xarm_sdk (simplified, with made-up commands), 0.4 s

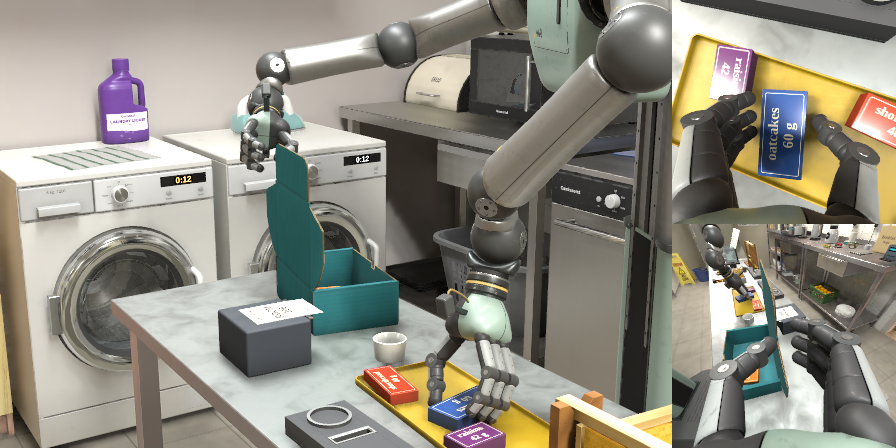R 621 -141 267, -1 96 -30, 100 3 7, 16, tips 0 -17 145, 23 16 146, 0 16 146, -23 16 146. L 381 455 29, 30 37 -88, 60 -79 -13, 65, tips 0 43 145, 23 -40 146, 0 -40 147, -23 -40 147. Base. Camera 645 1621 584, -8 -97 -25, -100 9 -1
right.set_servo_cartesian([621.5, -140.7, 266.6, 165.9, -72.2, 105.2])
right.set_gripper_position(107)
right.move_thumb(0.0, -17.4, 144.6)
right.move_index(23.0, 16.2, 146.2)
right.move_middle(0.0, 16.2, 146.2)
right.move_ring(-23.0, 16.2, 146.2)
left.set_servo_cartesian([380.8, 454.9, 29.0, -171.9, -27.1, 33.8])
left.set_gripper_position(441)
left.move_thumb(0.0, 43.1, 145.0)
left.move_index(23.0, -40.1, 146.5)
left.move_middle(0.0, -40.0, 146.8)
left.move_ring(-23.0, -40.0, 147.0)
base.move(0.0, 0.0, 0.0)

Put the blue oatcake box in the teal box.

right.set_servo_cartesian([621.2, -141.0, 266.9, 165.8, -72.2, 105.2])
right.set_gripper_position(111)
right.move_thumb(0.0, -17.9, 144.8)
right.move_index(23.0, 16.3, 146.2)
right.move_middle(0.0, 16.3, 146.2)
right.move_ring(-23.0, 16.3, 146.2)
left.set_servo_cartesian([381.6, 455.0, 25.3, -172.0, -27.1, 33.8])
left.set_gripper_position(427)
left.move_thumb(0.0, 40.9, 144.8)
left.move_index(23.0, -39.1, 146.5)
left.move_middle(0.0, -39.1, 146.7)
left.move_ring(-23.0, -40.0, 146.0)
base.move(0.1, -0.1, 0.0)
